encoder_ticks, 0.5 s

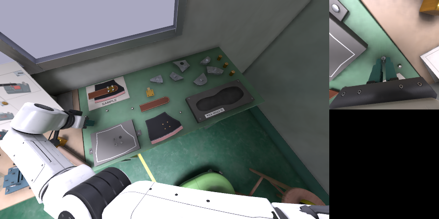R joints -72 64 69 36 -70 -76 71, 779 464 20, 18 -10 -98, 51 86 0, 14. Torso joints 455. Base. Head -22 67. Camera 496 173 552, 36 -15 -92, -38 -93 0
1225,2772,2834,2460,1257,1182,2856,14,455,0,0,2048,1797,2810

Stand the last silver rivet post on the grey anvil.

1225,2772,2834,2460,1256,1182,2856,0,455,0,0,2048,1798,2809
